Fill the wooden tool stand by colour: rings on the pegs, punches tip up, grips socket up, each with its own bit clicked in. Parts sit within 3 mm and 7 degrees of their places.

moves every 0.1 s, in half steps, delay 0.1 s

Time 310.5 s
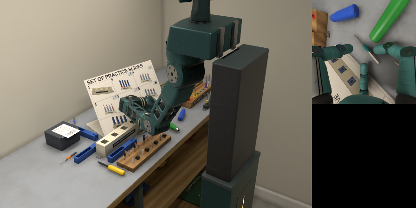C527 R497720641550578538438563453047t500466641i527516640m473516640e494681556

R498462470530504527500t500504499i494497499m509495499
R489466464541506540500t500503500i495497500m505497500
R478464467546506550500t500505500i495497500m504497500
R469460471547506555500t500507500
R466460472545506554500
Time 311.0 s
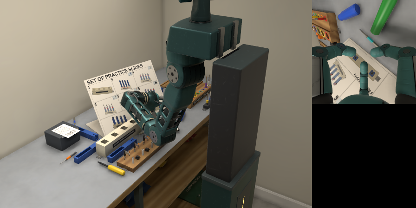C527 R495709635530576557421554471030t500474637i520511637m481511637e500688544

R466456474543506555500t500499499i499499499
R466452474540508559500t500502498i494497497m506497497
R468448474537508560500t500502500i499500500m501500500
R470448475535510560500t500503499i497498498m504498498
R472448474533510561500t500501501i502501501m498501501
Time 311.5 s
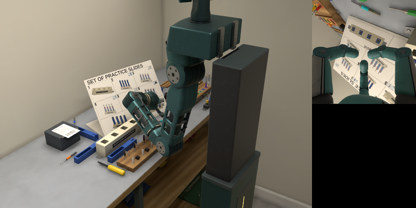C527 R485697629500557582402514490019t500480636i515508635m485509635e507692533

R475446472532512563500i502501501m498501501
R477448471530512564500
R481448472527514566500
R485452473523516567500
R489456472521516566500
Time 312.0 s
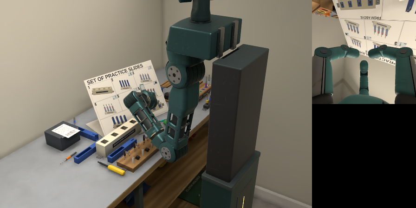C527 R479684623486530594406467497021t500480637i516509636m484509636e510693526

R491460473519518567500
R493464471514518568500
R493472471512520568500
R493480473508522567500
R490488475506524568500
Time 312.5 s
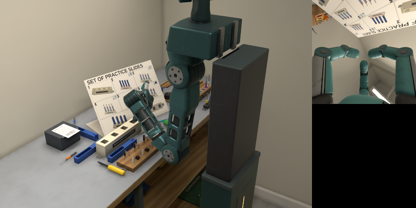C527 R476672615493505600446416500022t500480637i517510636m483510636e512693524

R490494475502524567500
R487502473500526566500
R481510472496528565500
R473520472492530566500
R467528470488530565500
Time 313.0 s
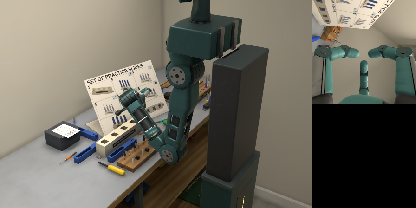C527 R474671608511504599497400504022t500480637i517510636m483510636e509693524

R457538467484530564500
R448546465483532562500
R435550459479532561500
R424556454476532558500
R412560451472532555500
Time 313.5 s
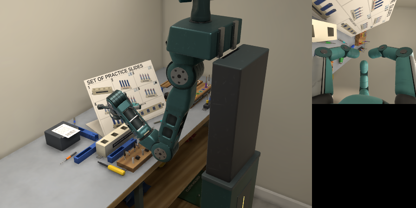C527 R462682598531531590557418508022t500481637i517510636m483510636e500691526

R404562449470532550500
R399560445469530545500
R395558444470528541500
R396554442471526538500
R394550441470524533500
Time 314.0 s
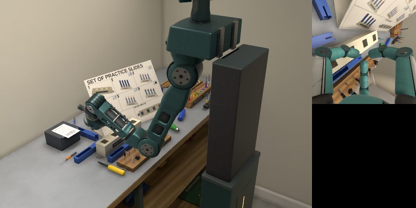C527 R437698585533565569587451504022t500481637i517510636m483510636e487687528

R393548443471522529500
R390546447472518525500
R391544453475516522500
R395538460479512517500
R418530475486508513500
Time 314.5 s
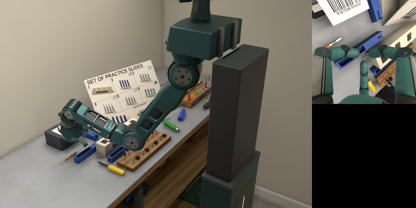C527 R409711570526585545596473496022t500481637i517510636m483510636e471679529

R443520488492502508500
R471512498
hold
hold
hold
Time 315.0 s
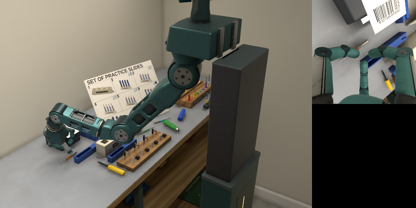C527 R395716566523590538597478494022t500481637i517510636m483510636e463672530

hold
hold
Rt500510507i496497504m508495502
hold
Rt500510505i497498504m508495502
Rt500504502i501501505m508495501
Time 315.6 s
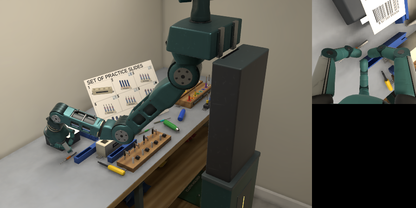C527 R396716566522590538597478494011t500488643i514508640m488507639e464673530

Rt500501502i503502505m505497502
Ri504503506m502499504
Rt500500501i505503505m499500504
Rt500500501i505503505m498501505
Rt500500501i505503505m497502505
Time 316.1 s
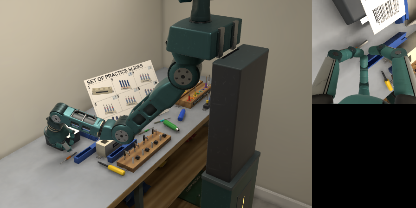C527 R396716566522590538597478494009t500490646i518511648m494504643e464673530

Rt500499501m496502505
Rt500497503m495503505
Rt500495504m496502504
hold
R499504502500502500500t500497503
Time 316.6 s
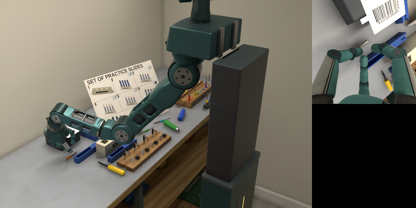C527 R396716566522590538597478494019t500487650i523513653m487507651e464673530

R499508502
R501512502500502500500t500499501
R502512501500502500500
R502512501
R500512500
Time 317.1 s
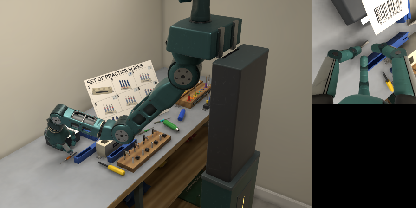C527 R396718566523590537597478493022t500484653i523513653m486508652e464673530

R500512500
R500512500
R500512500
R500512500
R500512500
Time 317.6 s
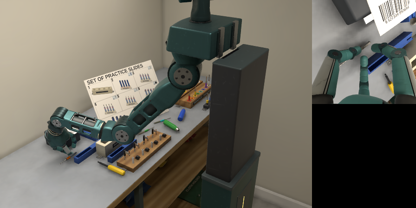C527 R396721566523590537597478493022t500484653i523513653m486508652e464673530

R500512500
R500512500
R500512500
R500512500
R500512500
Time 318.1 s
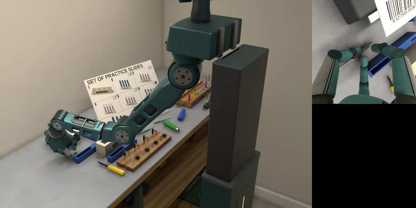C527 R396725566523590537597478493022t500484653i523513653m486508652e464673530

R500510500
R502510499t500498500
R502500501t500497501
Rt500495502m499501501
R500500500
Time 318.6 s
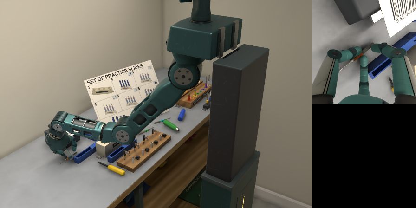C527 R396725566523590538597478493022t500485652i523513653m487508652e464673530

Rt500496503
hold
hold
Rt500499500m508495496
Rt500512495
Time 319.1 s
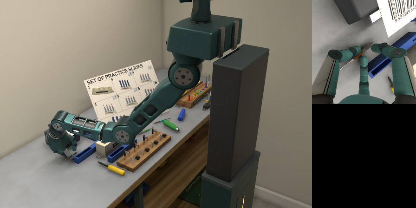C527 R396725566523590537597478493023t500484654i523513653m486508653e464673530

Rt500514494m508495496
Rt500512494m508495495
Rt500507496
hold
hold
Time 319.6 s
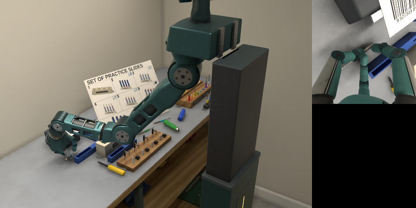C527 R396726566523590537597478493013t500493650i523513653m492505650e464673530

hold
Rm509495495
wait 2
R501490498
R501480498
R501460498
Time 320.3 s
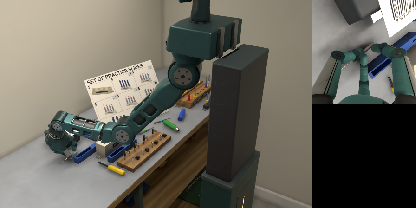C527 R396725566523590537597478493013t500493650i523513653m492505650e464673530

R500448500
R500460500
hold
hold
hold
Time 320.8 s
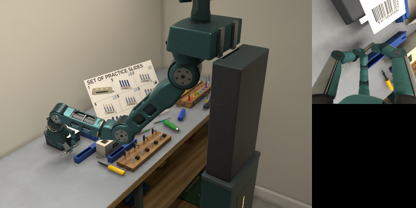C527 R396717566523590537597478493013t500493650i523513653m492505650e463672530

R499468502500502500500
R505434505498504501500
R517406521496506499500
R534400543495506496500
R550410568493502494500
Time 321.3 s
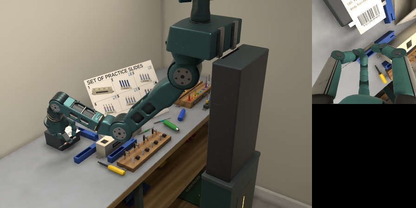C527 R398703569524590535597478490012t500493650i523513653m492505650e462671531

R564434584494498490500
R576458594495494488500
R583472596494492490500
R590488594496490491500
R593496590496488491500
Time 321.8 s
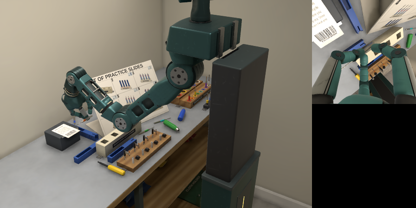C527 R416689591529590532596471496012t500493650i523513653m492505650e464669545

R596504587496488493500
R599510584497486495500
R603516578499486496500
R606520573499484498500
R608524565501484498500
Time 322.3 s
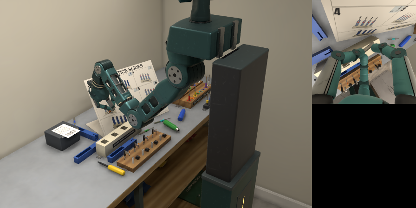C527 R442692612530590533594466508012t500493650i523513653m492505650e478673556

R612528560502484501500
R614532552501484502500
R616536545501484504500
R619540535503484505500
R619544527506484508500
